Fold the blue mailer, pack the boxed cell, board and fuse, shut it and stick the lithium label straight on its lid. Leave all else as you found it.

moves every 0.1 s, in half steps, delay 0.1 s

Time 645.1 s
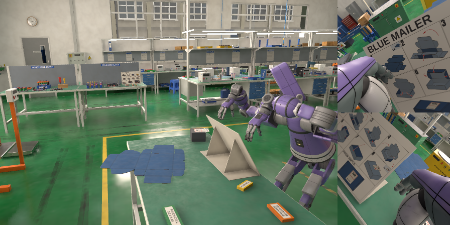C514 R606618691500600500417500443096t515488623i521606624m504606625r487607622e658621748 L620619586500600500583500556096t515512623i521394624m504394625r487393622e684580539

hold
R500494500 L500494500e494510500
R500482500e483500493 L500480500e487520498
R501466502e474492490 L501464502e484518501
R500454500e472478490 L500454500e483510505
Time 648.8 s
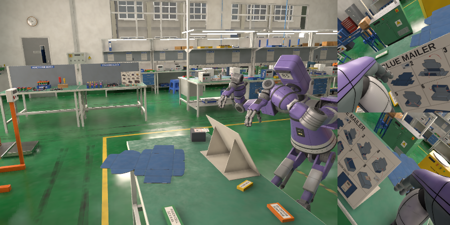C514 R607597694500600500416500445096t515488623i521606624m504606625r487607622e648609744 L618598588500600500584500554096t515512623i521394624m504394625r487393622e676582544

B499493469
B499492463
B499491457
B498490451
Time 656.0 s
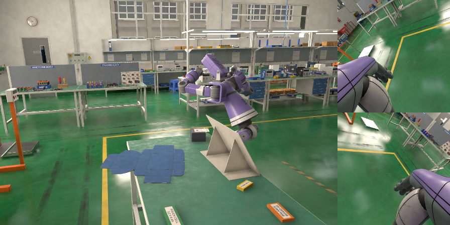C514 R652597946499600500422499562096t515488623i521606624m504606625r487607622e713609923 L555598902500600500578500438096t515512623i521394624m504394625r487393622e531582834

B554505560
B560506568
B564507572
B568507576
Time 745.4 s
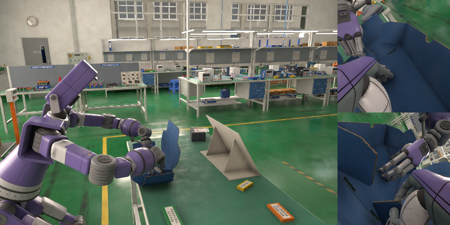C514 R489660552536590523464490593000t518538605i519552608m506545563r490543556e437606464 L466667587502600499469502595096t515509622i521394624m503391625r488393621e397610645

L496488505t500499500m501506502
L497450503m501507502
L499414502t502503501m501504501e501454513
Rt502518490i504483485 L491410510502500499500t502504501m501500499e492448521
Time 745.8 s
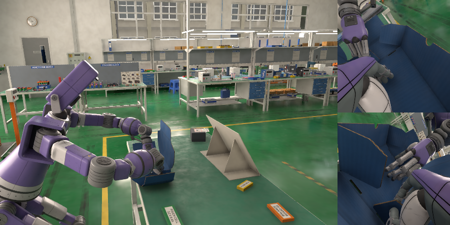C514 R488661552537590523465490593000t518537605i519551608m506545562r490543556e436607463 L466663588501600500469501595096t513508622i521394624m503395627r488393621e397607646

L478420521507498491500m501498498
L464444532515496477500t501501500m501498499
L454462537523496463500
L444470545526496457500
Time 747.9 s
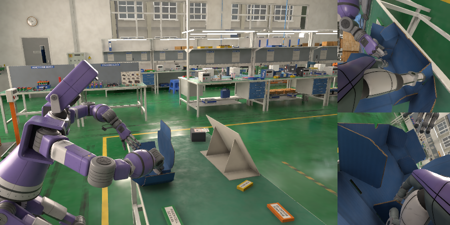C514 R488661552537590524465490593000t518537605i519551607m506545562r490543556e436607463 L442635610556574537458487590061t579436599i526362604m504359613r485371612e358593669

Lt482475484i500498497m500491491r498493494
Lt493493494i499506504m500498497r500500499
Lt500500501i498526513m500516510r501509506
Lt503504504i497548510m501544516r502530513
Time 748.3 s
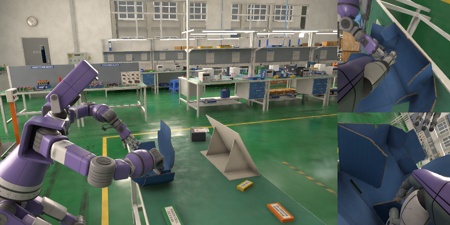C514 R488661552537590524465490593000t518537605i519551607m506545562r490543556e436607463 L442635610556574537458487590026t558397574i526363604m504350605r483361603e358593669

Lt506507505i498548499m501551508r503548507
Lt505505503m500542497r503545498
L499500502t504503501i500511496m500523495r502530491
Rt501516492i505481482 Lt501501501i500505497m500510497
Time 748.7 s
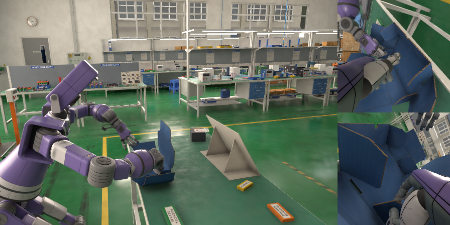C514 R488661552537590524465490593000t518537605i519551607m506545562r490543556e436607463 L442635610556574537458486590000t564403579i523416607m505408615r487414610e358593669

Lm500506497
L502504501
L497518510501502498500
L492536521501506496500
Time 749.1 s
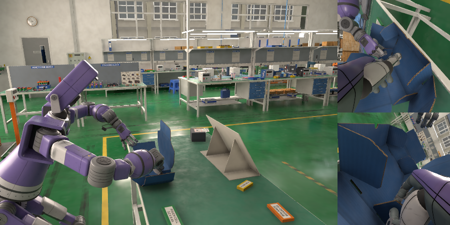C514 R488661552537590524465490593000t518537605i519551607m506545562r490543556e436607463 L442636610556574537458487590000t564404580i523420605m505416611r487422606e357593669

L493548519501506496500
L497552512
L499542504
L501530502
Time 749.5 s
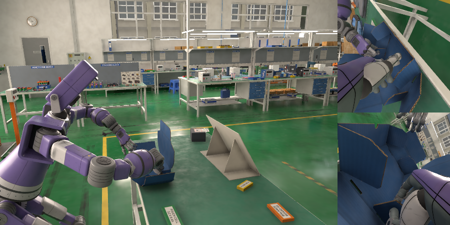C514 R488661552537590524465490593000t518537605i519551607m506545562r490543556e436607463 L441646614559573536460487591000t564404580i523420605m505416611r487422606e352596670

L515518504496500513500e523494498
L531510507493500527500
L541508509490500535500
L541514509490500537500i500499501
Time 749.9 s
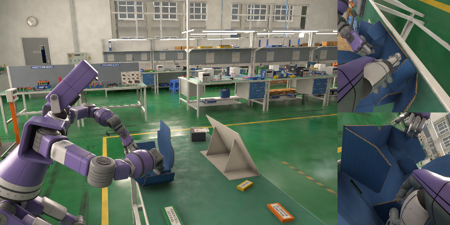C514 R488662552537590523465490593000t518537605i519551607m506545562r490543556e436607463 L445649615549581533462486591000t564404580i523421604m505416611r487422606e357596669

L539520509490498537500i500498501
Rt500516493i505481481 L537524508490498537500
L536530506490500537500
L533534507492502535500i502498502
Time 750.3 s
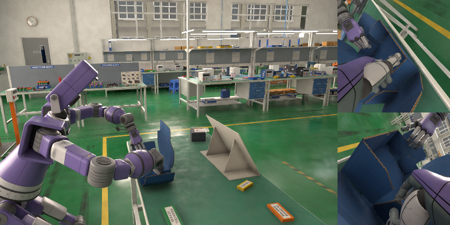C514 R488662552537590523465490593000t518537605i519551607m506545562r490543556e436607463 L452652616526593525466485593000t564404580i522421604m505416611r487422606e370595666

L524532504494502529500i502498502
L516528502496500522500i502498502e541504478
R502506501 L506522502500500515500i502498502
R502500501t501513494i504484487
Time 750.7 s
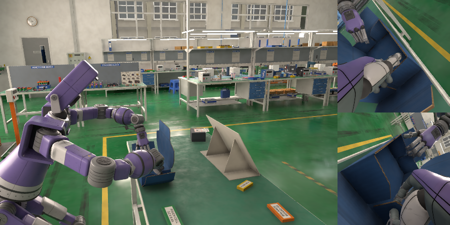C514 R488662552537590523465490593000t517537606i519551607m506545562r490543556e436607463 L457656616508598519469485594000t564404580i523420604m505416611r487422606e381596660

Rt500505498i501493495 Li502497502
Rt500499500i500501500 Lm500499500
Li501497503
Rt500498500i498503500
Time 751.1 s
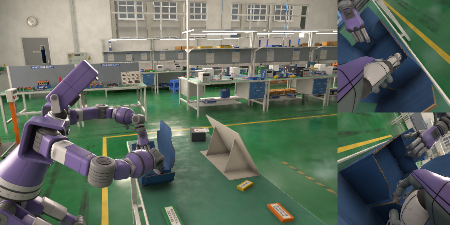C514 R488661552536590523465490593000t517536606i521551607m506545562r490543556e436607463 L457656616507598518469485594000t564404580i523420604m505416611r487422606e382596660

Rt500497500i499503500 Lm500499501
R502502501t500495500i499506500m500500501r500499501
Rt500490501i498513500m500500504r500498505 Li501497502
Rt500492500i498512500m500499506r500499505 Lm500501500r499499501
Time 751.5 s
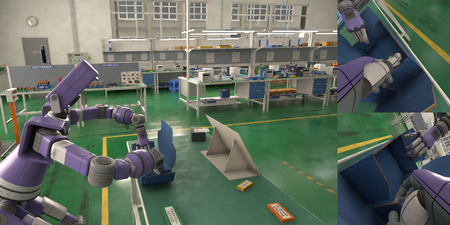C514 R488661552536590523464490593004t517531606i519557607m506545562r490543557e436607463 L457656616507598518469485594000t564404580i523420605m505415612r487422605e382596660

Rt500496500m500499511r500499505
Rr500499505
Rt500501500m500500508r500499505
R504506499m500501509
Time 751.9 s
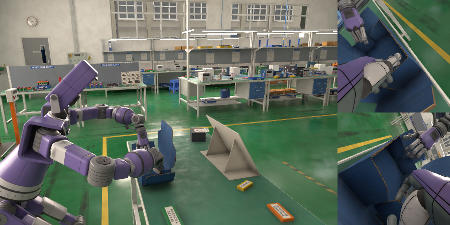C514 R487660552537590524464490593015t517526607i517567607m506543570r490541564e436607463 L457656616507598518469485594000t564404580i523420605m505416611r486422606e382596660

R506478500495502505500m500501510
R508442500491502510500m500502510 Lr500499500
R506416500491502512500m500500502
R501410490490504514500m500500497e511448505
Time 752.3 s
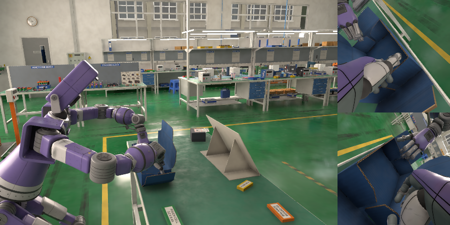C514 R488654552534592520465492593014t517526606i517567607m506544579r490540566e437604464 L457656616507598518469485594000t564404580i523419605m505416611r486422605e382596660

R496422470490504514500m500500496e501450490
R493438450488504513500m500500497 Lr500499501
R489446435488504513500m500499498
R488456430490502514500m500499498 Li500498501
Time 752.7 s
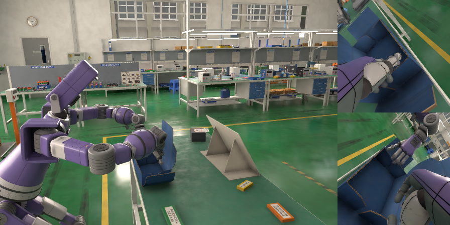C514 R486636544524596511469497595014t517526606i517567607m506544576r490540566e438594462 L457656616507598518469485594000t564404580i523419605m505416611r486422605e382596660

R490468439492502512500
R493478457493502509500
R496488476 Li501499501r501499502
hold
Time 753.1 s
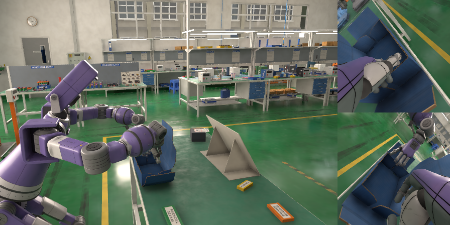C514 R484629532517598506471500596014t517526606i517567607m507544574r490540566e435590456 L457656616507598518469485594000t564404580i523419605m505416611r486422605e382596660

hold
hold
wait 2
R501500502
Lr499498500
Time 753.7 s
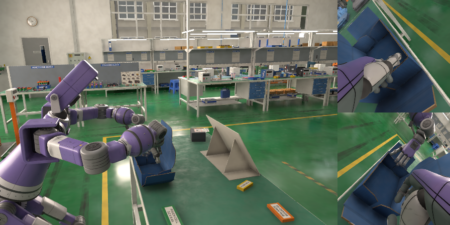C514 R484629531517598505471500596014t517526606i517567607m506544574r490540566e434590456 L457656616507598518469485594000t564404580i523419605m505416611r487422606e382596660

R500500500 Li500499501
hold
hold
hold
Ri500501501
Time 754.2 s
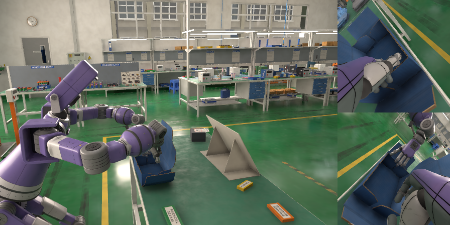C514 R483629531517598505471500596014t517526606i517567607m506544574r490540566e434590456 L457656616507598518469485594000t564404580i523420605m505416611r487421605e382596660

Rt500498503i499504505m500500503 Lr500500501
Rt501489513i499514515m499503520r500498511
Rt501477517i501528516m498524541r499509538
Rt500469512i503530509m498547543r498538553
Rt499473504i505518503m499557528r498564540 Li501499502
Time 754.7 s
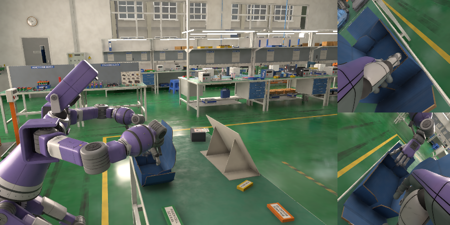C514 R483629531517598505471500596049t518509622i517591625m504556608r489542594e434590456 L457656616507598518469485594000t564404580i523420605m505416611r487422606e382596660

Rt498485499m500535509r499555516
Rt498494498i502504499m500518500
Rt498499499m500507499r500511498
Rt499499500i500503499r500504499
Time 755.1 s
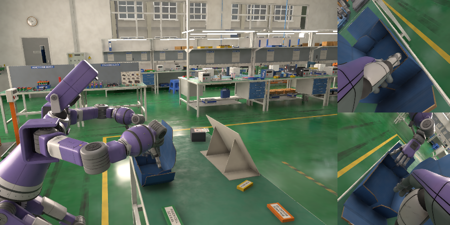C514 R483629531517598505471500596096t516489623i521604625m504603625r488604622e434590456 L457656616507598518469485594000t564404580i523420605m505416611r487422606e382596660

Rt501499500
Rt500499500 Li501499501
hold
Rt499500500
R503502497502500501500t500504501i500492501m500496500r500497500 Lr500498502
R512508480510498503500t500509501i500487501m500490500r500491500 L497516503503502505500
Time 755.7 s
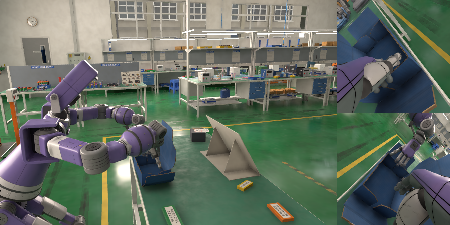C514 R483629531517598505471500596096t515487623i521606624m504606625r488607622e434590456 L457656616507598518469485594000t564404580i523420605m505416611r487422606e382596660

R521516462519496505500t500512501i500485500m500487500r500488500 L498516501502502509500
R525520453523494506500t500514500i500487500m500487500r500489500 L496516501504500509500
R525520455524494504500t500513500i500488500m500488500r500488500e492520490 L498516501504500509500
R523520454524494504500t500512500i500493500m500488500r500488500e494518492 L497518503504500509500
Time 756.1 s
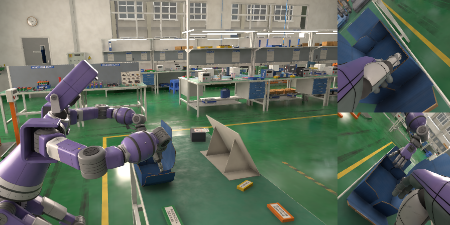C514 R487632525514598517468488594075t515500624i521589625m504593625r488594622e432593453 L457656616505598517469485594000t564404580i523420605m505416611r487422606e383596659

R523520454523494506500t500507500i500496500m500495500r500495500e496518499 L497518503504502509500
R524520457523494506500t500501500i500499500r500495500
R523522461523494506500t500505500i500496500m500499500 L498518501502500507500
R519526468521496506500t500502500i500500501m500498500 Lr498497502
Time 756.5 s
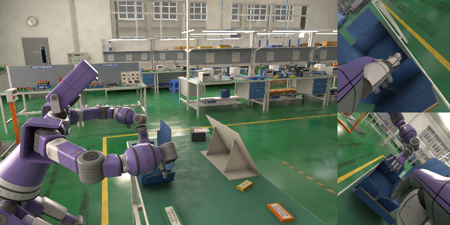C514 R491635516509593536465469589056t515511624i521581625m504583625r488584622e432598453 L457656616502599516470485594000t564404580i523420605m505416611r488423606e384596659

R515530477517496505500t500506500i500497500
R509540490512496503500t500499500i500501500 Lr498496502
R503548503508498502500m500499500
R502550509506498502500t500498500i500502500
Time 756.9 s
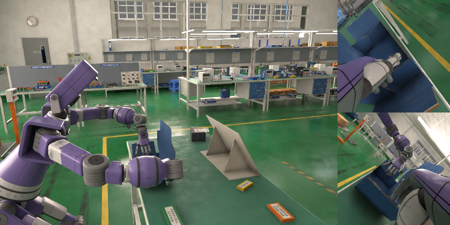C514 R494642511504587548463456582050t515515624i521579625m504582625r488582622e434603458 L457656616502599516470486594000t564404580i523420605m505416611r487423606e384596659

R498544516509498505500
R493528533521496508500e506544533
R490512551530494510500e507552543
R488498559530492510500e507542543 Lr498496502
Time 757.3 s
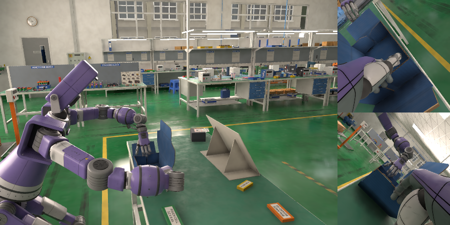C514 R493650514501584554463450578053t515513624i521580625m504581625r488582622e435611463 L457656616502599516470486594000t564404580i523420605m505416611r487422606e384596659

R489492561526494509500e504534538
R489490561525494509500e501530535
R486492565523494508500e499528533 Lr498497502
R484498564512496508500e494530523
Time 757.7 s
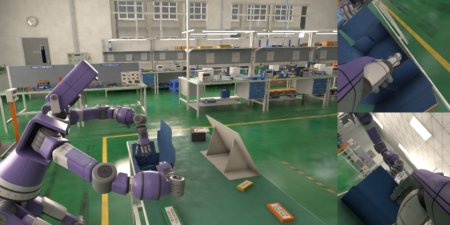C514 R490648528491567573464429561053t515513624i521581625m504581625r488582622e436619472 L457656616502599515470486594000t564404580i523420605m505416611r487421605e384597659

R485502562501500504500 Li501500500
R487506556488502499500
R488506551478504496500
R488508542469508492500
